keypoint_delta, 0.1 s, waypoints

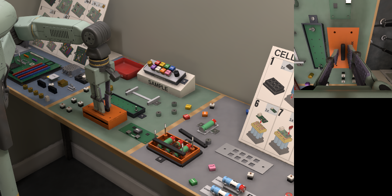R -181 802 1397, 0 100 0, -70 0 -71, 25. Base. Camera 856, -2 49 87, 100 5 0

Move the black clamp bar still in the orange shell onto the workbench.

R500500501503500501497500495
